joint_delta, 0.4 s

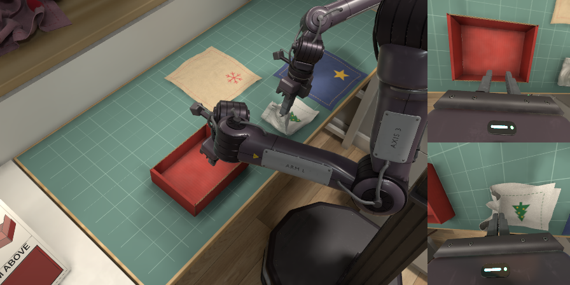R joints 33 24 -75 84 -54 -36 -53, 352 2 65, 0 26 -97, -5 -97 -25, 2. L joints -18 8 21 104 -66 -66 -131, 365 298 118, 21 -8 -97, -1 -100 8, 30. Torso joints 922. Base. Camera -25 783 979, 39 -47 -79, -74 -67 3

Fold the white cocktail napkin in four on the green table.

R465588513530583610421498 L500500500500500500500500 B500500500
